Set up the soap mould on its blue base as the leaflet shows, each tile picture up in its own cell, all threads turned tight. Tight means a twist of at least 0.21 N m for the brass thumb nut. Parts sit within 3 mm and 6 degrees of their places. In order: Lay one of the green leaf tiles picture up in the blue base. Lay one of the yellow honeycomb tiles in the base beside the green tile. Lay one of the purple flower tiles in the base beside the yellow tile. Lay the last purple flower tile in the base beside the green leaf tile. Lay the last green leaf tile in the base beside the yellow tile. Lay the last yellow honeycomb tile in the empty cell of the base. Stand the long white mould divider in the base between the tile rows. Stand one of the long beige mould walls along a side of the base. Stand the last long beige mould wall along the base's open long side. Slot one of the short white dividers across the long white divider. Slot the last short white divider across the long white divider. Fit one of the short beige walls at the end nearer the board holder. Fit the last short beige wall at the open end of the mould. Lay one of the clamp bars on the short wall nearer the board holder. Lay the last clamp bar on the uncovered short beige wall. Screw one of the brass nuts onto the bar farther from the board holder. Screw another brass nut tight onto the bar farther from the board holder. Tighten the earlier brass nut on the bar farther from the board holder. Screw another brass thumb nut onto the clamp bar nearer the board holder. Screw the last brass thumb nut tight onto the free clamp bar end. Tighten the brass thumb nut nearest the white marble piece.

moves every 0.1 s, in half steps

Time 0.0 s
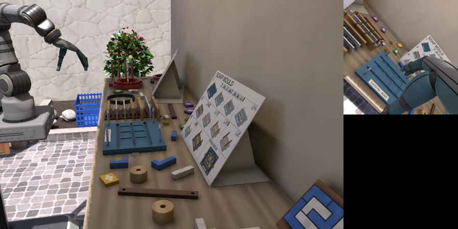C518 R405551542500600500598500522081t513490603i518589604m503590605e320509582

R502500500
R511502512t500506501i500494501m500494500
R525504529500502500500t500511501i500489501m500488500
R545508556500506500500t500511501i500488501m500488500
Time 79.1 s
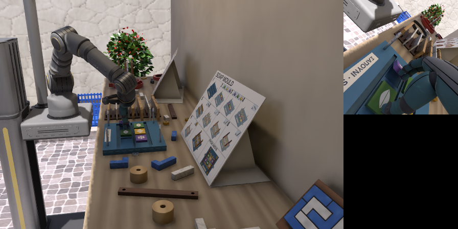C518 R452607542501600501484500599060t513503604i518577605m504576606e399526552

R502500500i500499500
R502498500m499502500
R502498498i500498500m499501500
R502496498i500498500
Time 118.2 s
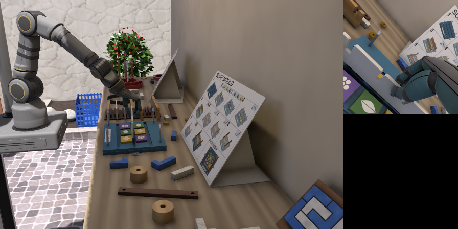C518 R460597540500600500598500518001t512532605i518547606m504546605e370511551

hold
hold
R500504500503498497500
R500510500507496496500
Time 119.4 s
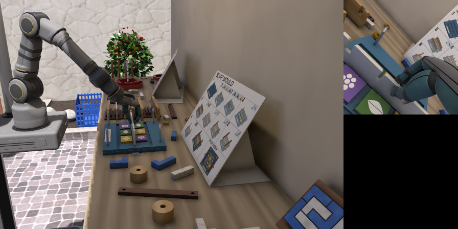C518 R460604540502600506598497521001t512532605i518547606m504546605e374512548

hold
R500498500
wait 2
R502500500500500502500
R502504498
R502506498
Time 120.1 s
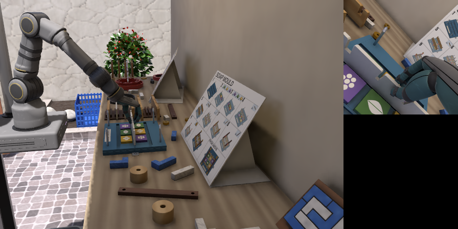C518 R460604540502600506598497521001t512532605i518547606m504546605e374512548

R500508500
R500508500
R500510500
R502512500
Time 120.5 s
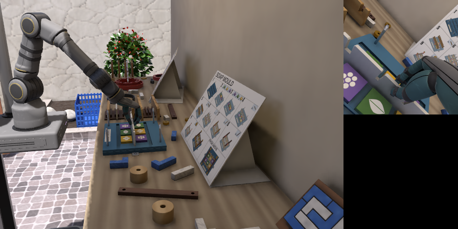C518 R460605540502600506598497521001t512532605i518547606m504546605e375513548

R502510500
hold
hold
hold
Rt499500500i500499500m500499500
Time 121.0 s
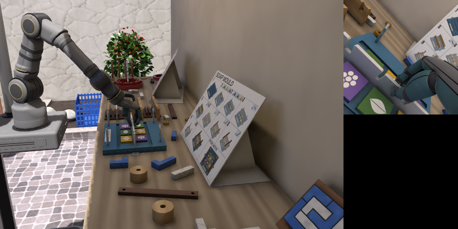C518 R460606540502600506598497521001t512532605i518547606m504546605e376513547

Rt499500500i500500501m500499500
Rt500499500i500501500m500501500
Rt500499499i500501499m500502499
Rt500498500i500504500m500503500
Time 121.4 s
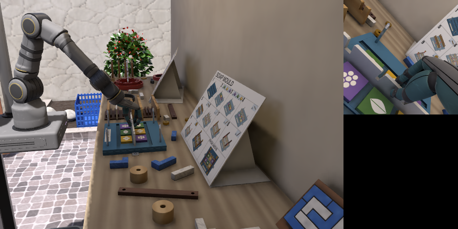C518 R460607540502600506598497521004t512530605i518547607m504547605e376513547

Rt500498500i500504499m500503500
Rt500495500i500506499m500504500
Rt501496500i500503499m500503500
hold
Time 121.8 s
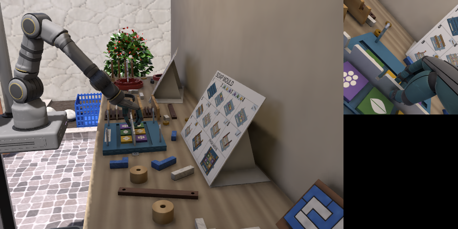C518 R460607540502600506598497521013t512527605i518553606m504552605e376513547

hold
R500490500
R499470504i500499500
R500450520t500501500
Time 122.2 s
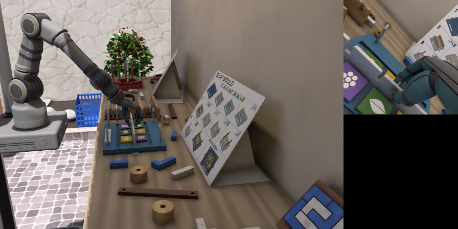C518 R460605540502600506598497521014t513525605i518553606m504552605e375513548

R500436549500502500500
R501444582
R501462606498502500500
R502482620
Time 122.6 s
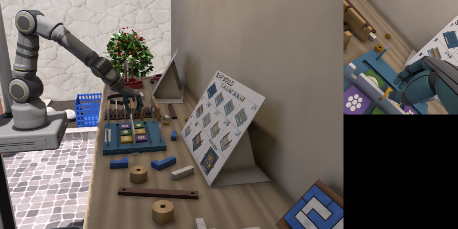C518 R460596552502600505598497520013t513526605i518552606m504552605e368510553

R501492627498502500500
R501496629498502500500
R501496629498502502500
R501496629498502502500
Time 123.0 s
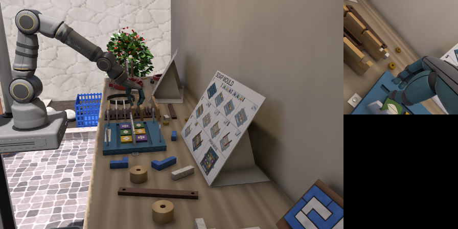C518 R460595574501600503598498519013t513526605i518552606m504552605e366510557

R501498629498502500500
R501496629498502500500
R501498629498502500500
R502496624498502500500
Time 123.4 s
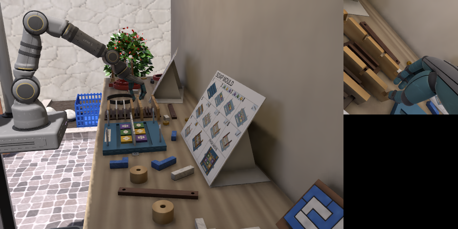C518 R460594596500600502598499519013t513526605i518552606m504552605e370511562

R501498618498502500500
R501498600
R500498578500502500500
R500498547
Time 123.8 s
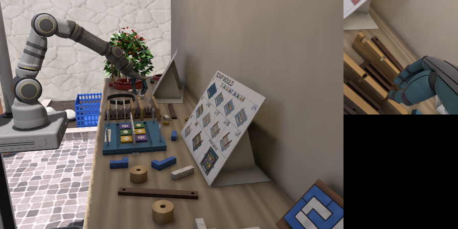C518 R460594615500600500598500518013t513526605i518552606m504552605e374514570

R501498522
R501498506
R502500500500500500500
hold
hold
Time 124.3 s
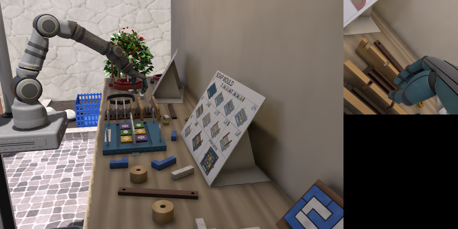C518 R460594618500600500598500517013t513526605i518552606m504552605e375514571

R502516498t500496500i500504500m500504500
R502534498
R502556498
R502564498500498500500
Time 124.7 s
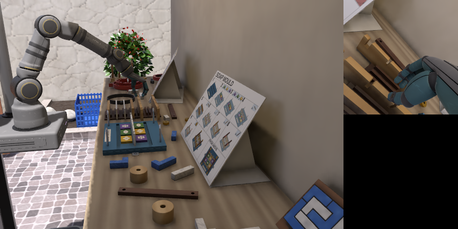C518 R460598618500600500598500517020t513523605i518556606m503556605e376515573

R500560498
R500548498
R500528498
hold
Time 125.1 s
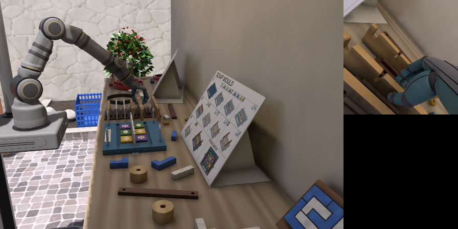C518 R460608618500600500598500518021t513522605i518556606m503556605e378517576

R502502500
hold
hold
Rt501507500i500494500m500494500
Ri500493500m500493500
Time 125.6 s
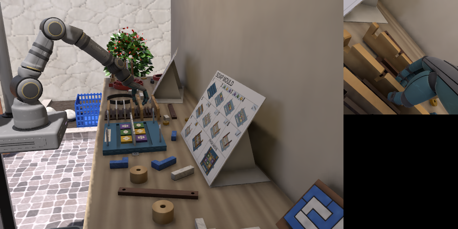C518 R460608618500600500598500518016t513525605i518554606m503554605e379518576

hold
hold
Rt500503499i500498499m500498500
Rt500505498i500497499m500497500
Rt500507498i500496499m500496500
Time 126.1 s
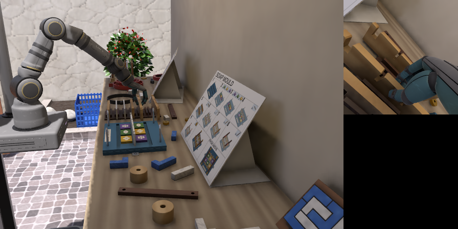C518 R460608618500600500598500518009t513528605i518550605m503550606e379518576

Rt500508497i500495499m500495499
Rt500509497i500494499m500495498
Rt500510497i500494498m500496497
hold
hold
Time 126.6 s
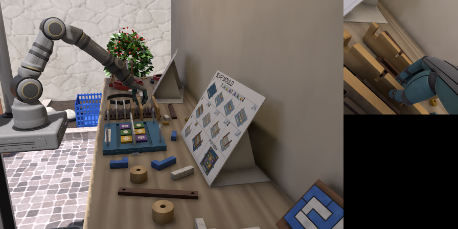C518 R460608618500600500598500518008t513528605i518548605m503549605e379518576

R500480498
R500456498
R501428496
R502416489
